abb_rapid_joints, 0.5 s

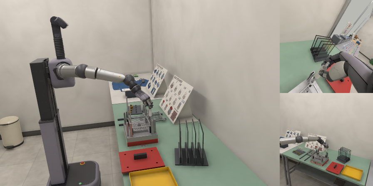R joints 108 58 47 50 -97 -41 81, 610 -556 1014, 35 9 -93, 34 -94 3, 10, tips 13 29 104, 19 51 105, 5 51 104, -8 36 47. Torso joints 827. Base. Camera 362 -1840 1503, 14 95 -29, 98 -17 -6
MoveAbsJ [108.0,57.8,46.5,50.1,-96.9,-41.1,80.6], vmax, fine, tool0;
g_MoveTo 9.9;
Set_thumb [12.7,28.5,103.8];
Set_index [19.5,50.9,104.7];
Set_middle [4.9,51.2,104.3];
Set_ring [-8.2,35.9,47.2];
Set_torso [827.1];
Set_base [0.0,0.0,0.0];

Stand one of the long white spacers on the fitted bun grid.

MoveAbsJ [98.8,55.1,44.8,46.1,-95.0,-33.1,84.5], vmax, fine, tool0;
g_MoveTo 0.0;
Set_thumb [13.9,42.2,98.9];
Set_index [18.2,43.4,102.0];
Set_middle [4.7,44.6,101.5];
Set_ring [-8.2,35.5,47.5];
Set_base [0.0,-0.2,0.0];
